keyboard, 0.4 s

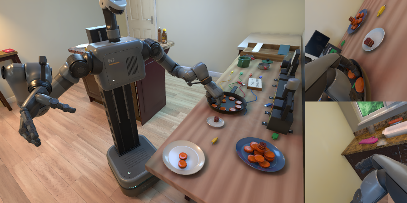R -299 284 359, 79 46 -40, -49 9 -87, 96, tips 17 -13 122, 29 106 123, 6 107 125, -18 107 121. L 326 552 790, 22 97 10, -54 4 84, 25, tips 15 -18 123, 26 -76 125, 6 -44 75, -13 -40 66. Camera 576, -4 54 84, 100 7 0

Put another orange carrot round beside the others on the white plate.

L> r1 x8 thumb 0 -6 0 index 0 6 1
